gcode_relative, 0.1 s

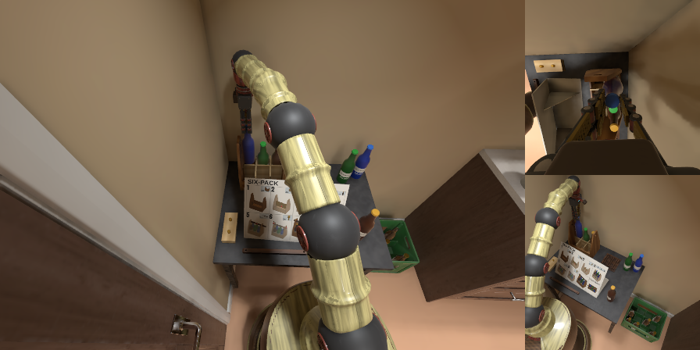R 828 107 1099, -1 1 -100, 98 -20 -1, 29. Base. Camera 57 180 1763, 59 -11 -80, -18 -98 0

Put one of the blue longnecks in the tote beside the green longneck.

G91 G1 X0.2 Y0.5 Z-11.8 A0.0 B0.0 C0.0 S0.0
